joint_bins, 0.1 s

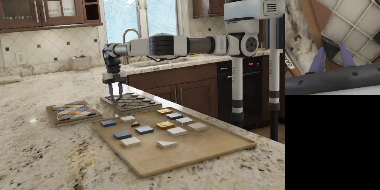R joints 2 95 94 85 84 87 8, 650 -408 44, -1 0 -100, -100 9 1, 34. Torso joints 689. Base. Camera 1201 925 348, -45 -87 -21, -88 48 -9

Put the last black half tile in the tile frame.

128 127 129 129 129 127 128 66 128 128 128 128
